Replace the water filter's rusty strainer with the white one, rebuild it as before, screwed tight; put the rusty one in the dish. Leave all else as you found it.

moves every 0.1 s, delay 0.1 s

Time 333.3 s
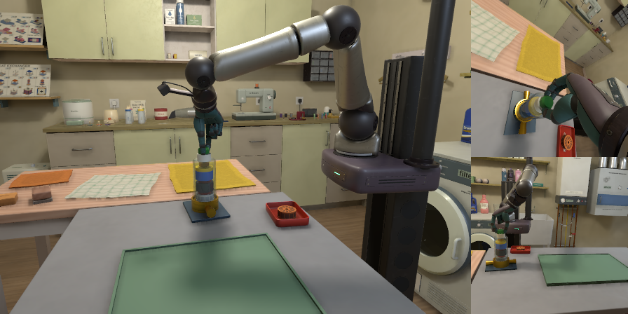C513 R476544466499600500516501599023t513527624i524566625m506565625r490543556l478541551e562466446

R500499500500557499500
R501499501500541499500
R501499501500524499500t507518494
hold
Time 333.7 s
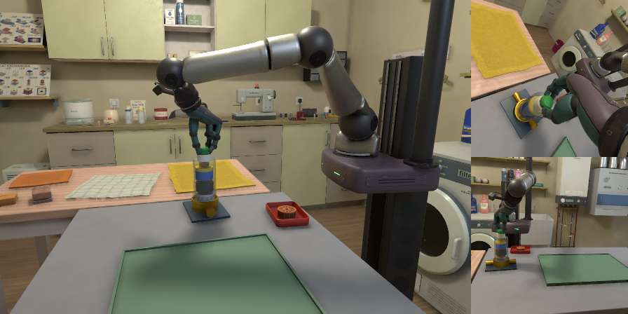C513 R476544466499600500569501572023t513527624i524566625m506565625r490543556l478541551e547477446

hold
hold
R500499502
R501499501500500500500
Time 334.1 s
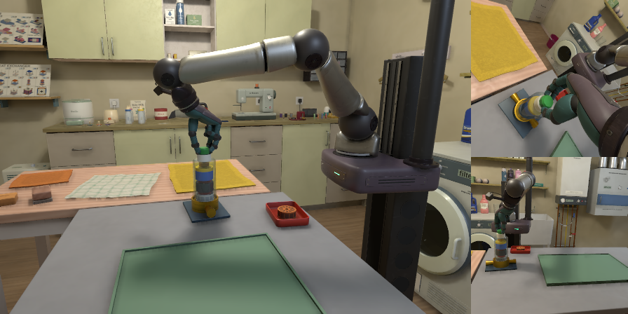C513 R476544465499600500574500568023t515527624i524567625m506565625r490543556l478541551e545478447

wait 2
Rt503518495
Rt503516496i499491498m500494498
R500499502500498500500t501507498i499496499m500497499
R500499502500496500500t500499500i500501500m500501500
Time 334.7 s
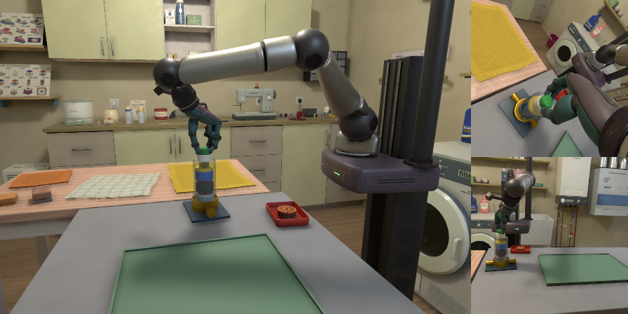C513 R476544465499600500574500567023t516527624i524567625m506565625r490543556l478541551e545478447

R500499502500486500500t500497500i500503500m500503500
R500499502500474499500t501496500i500505500m500505500
R501499502501458499500t501496500
R501499501501444500500i500501500
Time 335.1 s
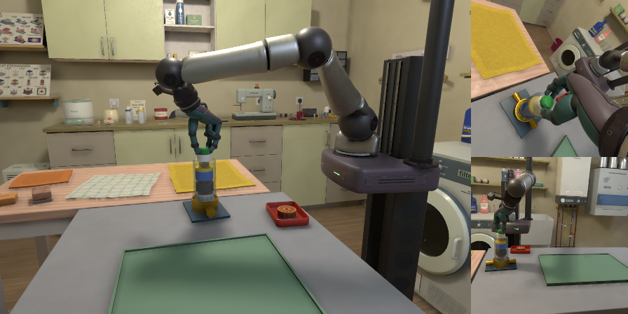C513 R476544466499600500565501576030t515524624i524570625m506568625r490543556l478541551e547477446

R502499500501434500500i500501500m500503500r500499502l500499501
R502498500501429500500t499499500r500500504l501497503
R502498500501427500500r500499504l501498505
R501499500501427500500r500497504
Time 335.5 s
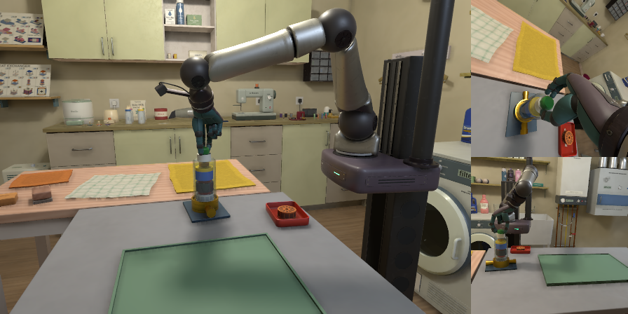C513 R476544466500600500504500600035t516522624i524572625m506572625r490542558l478540552e562466446

R502500500501427500500r500498504
R502500499501427500500m500501500r500499504l500501503
R502499499501432500500t500499500
R502499499500438501500r500500502l500500502
